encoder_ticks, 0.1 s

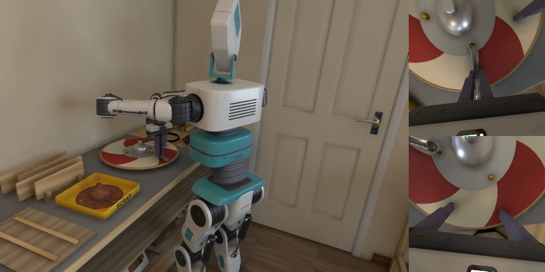R joints 81 -3 -91 47 84 -83 -47, 558 7 39, 0 0 -100, 99 12 0, 128. L joints 86 37 -99 119 -99 82 83, 364 119 57, 1 0 -100, 0 -100 0, 12. Torso joints 380. Base. Camera -810 904 684, 68 -64 -35, -67 -74 5
2965,2018,1010,2579,3001,1100,1511,128,3022,2465,922,3398,922,2977,2994,12,380,0,0,2048

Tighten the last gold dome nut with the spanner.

2942,2007,998,2556,2991,1125,1503,128,3014,2464,918,3388,917,2970,2985,0,378,0,0,2048
